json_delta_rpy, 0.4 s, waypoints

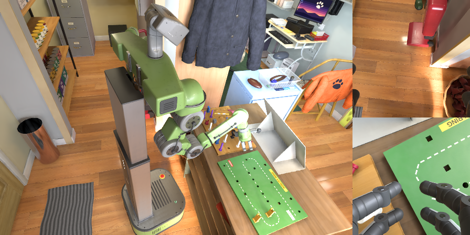R 515 -264 124, 34 -25 -90, -58 -81 1, 21, tips 18 -19 146, 18 18 146, -18 19 147, -18 -18 146. L 139 679 314, 8 49 -87, 99 -17 0, 126, tips 18 74 147, 18 -74 147, -18 -74 147, -18 74 147. Base. Camera -280 -704 1093, 38 61 -70, 88 -47 6

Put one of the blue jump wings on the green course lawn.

{"right": {"position": {"x": -65.5, "y": 147.8, "z": -7.5}, "rotation": {"roll": 0.5, "pitch": 0.1, "yaw": 25.3}, "grip": 0.17, "index": {"index_x": 0.0, "index_y": 0.1, "index_z": 0.0}, "middle": {"middle_x": 0.0, "middle_y": 0.9, "middle_z": -0.1}, "ring": {"ring_x": 0.0, "ring_y": 0.1, "ring_z": 0.0}}, "left": {"position": {"x": -0.8, "y": 0.1, "z": 0.0}}}
